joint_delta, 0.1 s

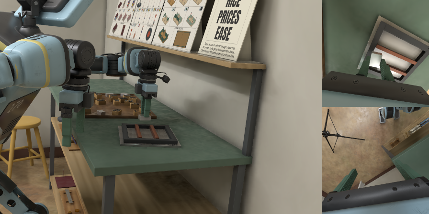R joints 142 71 -92 131 -75 98 -119, 380 -305 118, 0 0 -100, 0 100 0, 110. L joints 119 37 -75 100 89 -103 -94, 526 174 76, 0 0 -100, 39 -92 0, 29. Torso joints 319. Base. Camera 625 -1198 410, -3 98 -22, 100 5 8

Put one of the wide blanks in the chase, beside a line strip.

R500501500500501500500500 L509389492371474508427471 B500500500
